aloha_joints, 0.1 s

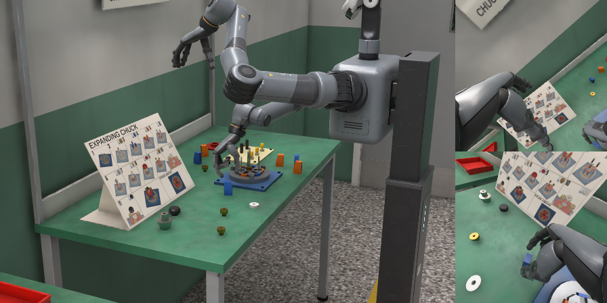R joints 58 30 -73 103 54 -58 69, 484 129 84, -39 24 -89, 87 42 -26, 22, tips 17 20 124, 26 73 125, 6 44 75, -13 40 67. L joints 75 69 -37 113 74 -97 56, 577 184 467, 0 0 -100, -100 0 0, 96, tips 17 13 122, 29 -106 123, 6 -107 125, -18 -107 121. Torso joints 697. Base. Camera -458 1934 813, 44 -84 -31, -89 -46 0
[1.316, 1.199, -0.650, 1.979, 1.298, -1.701, 0.979, 1.00, 0.017, 0.013, 0.122, 0.029, -0.106, 0.123, 0.006, -0.107, 0.125, -0.018, -0.107, 0.121, 1.012, 0.532, -1.281, 1.792, 0.937, -1.019, 1.203, 0.23, 0.017, 0.020, 0.124, 0.026, 0.073, 0.125, 0.006, 0.044, 0.075, -0.013, 0.040, 0.067, 0.697, 0.000, 0.000, 0.000]

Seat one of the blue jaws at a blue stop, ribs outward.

[1.317, 1.199, -0.650, 1.979, 1.298, -1.702, 0.979, 1.00, 0.017, 0.013, 0.122, 0.029, -0.106, 0.123, 0.006, -0.107, 0.125, -0.018, -0.107, 0.121, 0.999, 0.515, -1.311, 1.743, 0.926, -0.967, 1.189, 0.23, 0.017, 0.020, 0.124, 0.026, 0.073, 0.125, 0.006, 0.043, 0.074, -0.013, 0.040, 0.066, 0.696, 0.000, 0.000, 0.000]
